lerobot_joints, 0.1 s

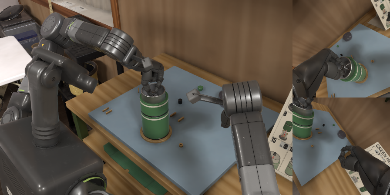R joints 134 70 -83 111 -76 84 -162, 450 -280 184, -1 0 -100, 88 47 -1, 0, tips 33 78 95, 29 110 122, 5 40 64, -10 38 59, -22 37 54. L joints 142 21 -86 107 93 -93 85, 437 3 200, 1 0 -100, -100 2 -1, 3, tips 16 -33 124, 16 -59 125, 7 -45 63, -11 -43 56, -22 -42 51. Torso joints 150. Base. Camera -84 -587 745, 52 62 -59, 74 -67 -6
{"right_j1.pos": 134.1, "right_j2.pos": 70.3, "right_j3.pos": -83.2, "right_j4.pos": 111.4, "right_j5.pos": -75.9, "right_j6.pos": 84.2, "right_j7.pos": -162.0, "right_grip.pos": 0, "right_thumb_x.pos": 32.5, "right_thumb_y.pos": 77.6, "right_thumb_z.pos": 94.8, "right_index_x.pos": 28.5, "right_index_y.pos": 109.7, "right_index_z.pos": 121.6, "right_middle_x.pos": 5.1, "right_middle_y.pos": 40.2, "right_middle_z.pos": 64.2, "right_ring_x.pos": -9.8, "right_ring_y.pos": 37.8, "right_ring_z.pos": 58.8, "right_little_x.pos": -21.9, "right_little_y.pos": 37.4, "right_little_z.pos": 54.2, "left_j1.pos": 141.9, "left_j2.pos": 20.9, "left_j3.pos": -86.5, "left_j4.pos": 107.2, "left_j5.pos": 93.3, "left_j6.pos": -92.8, "left_j7.pos": 85.4, "left_grip.pos": 4, "left_thumb_x.pos": 15.5, "left_thumb_y.pos": -33.3, "left_thumb_z.pos": 124.1, "left_index_x.pos": 16.1, "left_index_y.pos": -58.6, "left_index_z.pos": 125.2, "left_middle_x.pos": 6.7, "left_middle_y.pos": -44.9, "left_middle_z.pos": 62.5, "left_ring_x.pos": -10.5, "left_ring_y.pos": -42.5, "left_ring_z.pos": 55.8, "left_little_x.pos": -21.9, "left_little_y.pos": -42.0, "left_little_z.pos": 50.8, "t1.pos": 149.9, "forward.pos": 0.0, "left.pos": 0.0, "turn_left.pos": 0.0}

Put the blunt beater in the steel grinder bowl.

{"right_j1.pos": 134.1, "right_j2.pos": 70.3, "right_j3.pos": -83.2, "right_j4.pos": 111.4, "right_j5.pos": -75.9, "right_j6.pos": 84.2, "right_j7.pos": -162.0, "right_grip.pos": 0, "right_thumb_x.pos": 33.0, "right_thumb_y.pos": 77.8, "right_thumb_z.pos": 94.4, "right_index_x.pos": 28.4, "right_index_y.pos": 109.3, "right_index_z.pos": 121.4, "right_middle_x.pos": 5.1, "right_middle_y.pos": 40.2, "right_middle_z.pos": 64.1, "right_ring_x.pos": -9.9, "right_ring_y.pos": 37.1, "right_ring_z.pos": 59.0, "right_little_x.pos": -21.6, "right_little_y.pos": 37.6, "right_little_z.pos": 54.6, "left_j1.pos": 141.7, "left_j2.pos": 20.9, "left_j3.pos": -86.6, "left_j4.pos": 107.4, "left_j5.pos": 93.0, "left_j6.pos": -92.7, "left_j7.pos": 85.5, "left_grip.pos": 0, "left_thumb_x.pos": 16.9, "left_thumb_y.pos": -44.4, "left_thumb_z.pos": 120.9, "left_index_x.pos": 17.6, "left_index_y.pos": -48.5, "left_index_z.pos": 121.8, "left_middle_x.pos": 6.7, "left_middle_y.pos": -44.9, "left_middle_z.pos": 62.4, "left_ring_x.pos": -10.2, "left_ring_y.pos": -42.4, "left_ring_z.pos": 55.9, "left_little_x.pos": -21.3, "left_little_y.pos": -41.3, "left_little_z.pos": 50.8, "t1.pos": 149.9, "forward.pos": 0.2, "left.pos": -0.1, "turn_left.pos": 0.0}
